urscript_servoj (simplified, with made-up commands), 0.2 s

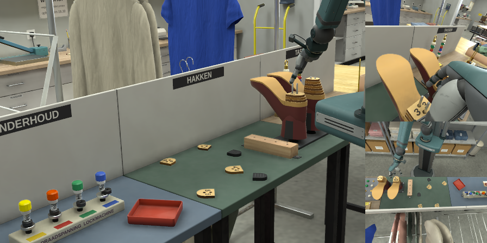R joints 11 24 122 -10 39, 610 -71 1067, 30 33 -90, 75 -66 1, 54, tips 15 0 124, 15 93 125, 6 43 74. Torso joints 738. Base. Camera -924 1005 1440, 89 -36 -28, -39 -92 -4
servoj([0.1882, 0.4134, 2.1265, -0.1769, 0.6830])
rq_move(113)
set_thumb([0.015, 0.000, 0.124])
set_index([0.015, 0.093, 0.125])
set_middle([0.006, 0.043, 0.074])
set_torso([0.738])
set_base([0.000, 0.000, 0.0000])

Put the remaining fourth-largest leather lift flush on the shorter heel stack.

servoj([0.1256, 0.4011, 2.1272, -0.1060, 0.4985])
rq_move(118)
set_thumb([0.015, 0.001, 0.124])
set_middle([0.006, 0.043, 0.075])
set_base([0.000, 0.000, -0.0002])
